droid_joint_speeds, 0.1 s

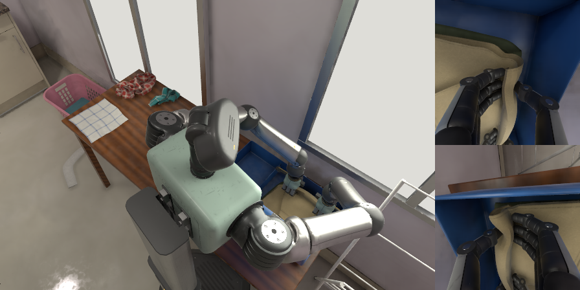R joints 75 24 -122 72 -41 -10 -49, 593 -186 51, 20 3 -98, -97 -15 -20, 15, tips 0 -16 143, 23 16 146, 0 17 146, -23 15 146. L joints 73 -4 -122 57 -51 -11 -15, 574 -11 52, 21 2 -98, 97 15 21, 16, tips 0 17 143, 23 -12 146, 0 -17 146, -23 -15 146. Torso joints 903. Base. Camera -210 -386 1452, 38 46 -80, 77 -63 0

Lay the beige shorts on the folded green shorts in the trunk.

[0.02, 0.02, 0.00, 0.07, -0.01, -0.06, 0.02, 0.61, 0.000, -0.025, -0.003, 0.000, 0.022, -0.003, 0.000, 0.014, -0.002, 0.000, 0.026, -0.002, 0.01, -0.01, -0.01, 0.02, -0.03, -0.04, 0.03, 0.61, 0.000, 0.016, -0.001, 0.000, -0.010, -0.002, 0.000, 0.000, 0.000, 0.000, -0.028, 0.003, 0.000, 0.000, 0.000, 0.00]
